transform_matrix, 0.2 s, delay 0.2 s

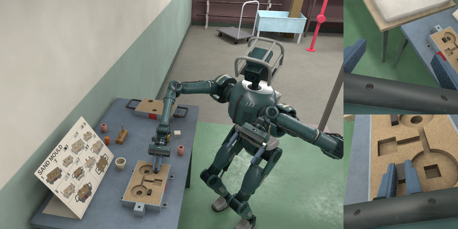R 674 -22 69, 60 59 -54, 70 -71 -1, 15. L 469 316 325, 81 10 -57, 12 -99 0, 110. Base. Camera 1174 831 1067, -47 -68 -56, -82 57 1
right matrix: 0.388 0.704 0.595 0.674 0.376 -0.710 0.595 -0.022 0.841 -0.007 -0.540 0.069; gripper: 0.015
left matrix: 0.569 0.119 0.814 0.469 0.071 -0.993 0.096 0.316 0.819 0.003 -0.573 0.325; gripper: 0.110
base: 0.000 0.000 0.000

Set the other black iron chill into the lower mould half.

right matrix: 0.388 0.704 0.595 0.674 0.377 -0.710 0.594 -0.022 0.841 -0.006 -0.540 0.065; gripper: 0.030
